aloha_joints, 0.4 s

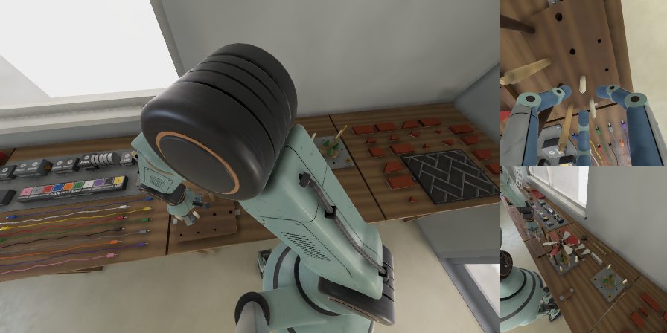R joints -58 34 111 -7 32 -66, 246 397 122, 0 0 -100, -64 77 0, 44, tips 0 -30 147, 26 15 146, -26 15 146. Torso joints 318. Base. Camera 35 201 754, 51 -7 -86, -15 -99 0
[-1.005, 0.595, 1.942, -0.123, 0.564, -1.159, 0.31, 0.000, -0.030, 0.147, 0.026, 0.015, 0.146, -0.026, 0.015, 0.146, 0.318, 0.000, 0.000, 0.000]

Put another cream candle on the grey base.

[-1.005, 0.603, 1.939, -0.124, 0.562, -1.161, 0.31, 0.000, -0.030, 0.147, 0.026, 0.015, 0.146, -0.026, 0.015, 0.146, 0.318, 0.000, 0.000, 0.000]
